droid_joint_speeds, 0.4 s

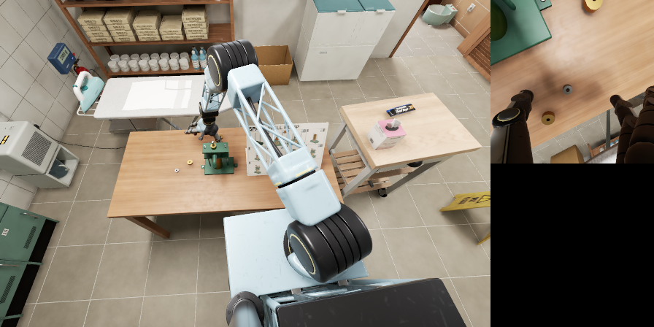R joints -18 70 4 82 9 19 -48, 782 309 857, 11 17 -98, 52 83 20, 146, tips 0 -86 178, 30 125 156, 0 84 180, -30 124 157. Torso joints 745. Base. Camera 6 194 1879, 49 -7 -87, -15 -99 0

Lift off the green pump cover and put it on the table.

[0.00, -0.04, 0.00, 0.03, 0.00, 0.01, 0.01, 0.00, 0.000, 0.003, -0.001, 0.000, 0.000, 0.000, 0.000, -0.006, -0.001, 0.000, 0.000, 0.000, 0.001, 0.000, 0.000, 0.000]
